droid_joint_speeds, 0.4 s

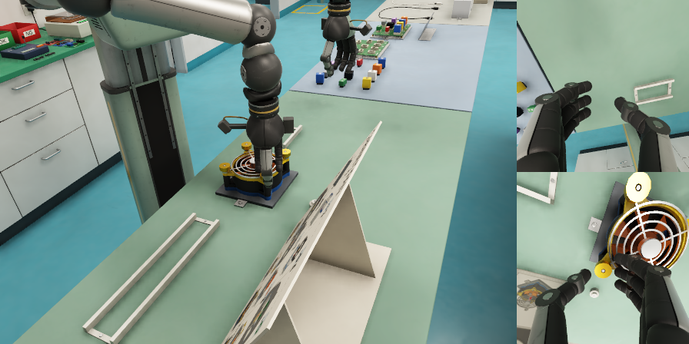R joints 95 8 -113 79 -68 11 24, 549 -13 79, -3 2 -100, -75 66 4, 34, tips 0 -27 145, 23 25 147, 0 25 147, -23 25 146. L joints 130 80 -132 129 -83 4 -128, 370 395 162, -1 -2 -100, 10 -99 2, 34, tips 0 27 145, 23 -25 147, 0 -25 147, -23 -25 146. Torso joints 751. Base. Camera 1149 -475 573, -68 49 -54, 62 78 -8

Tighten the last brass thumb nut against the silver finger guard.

[-0.01, 0.00, 0.00, -0.01, 0.00, 0.00, 0.00, 0.84, 0.000, 0.022, 0.000, 0.000, -0.021, 0.000, 0.000, -0.020, -0.001, 0.000, -0.019, 0.000, 0.00, 0.00, 0.00, 0.00, 0.00, 0.00, 0.00, 0.73, 0.000, 0.000, 0.000, 0.000, 0.000, 0.000, 0.000, 0.000, 0.000, 0.000, 0.000, 0.000, 0.000, 0.000, 0.000, 0.000]
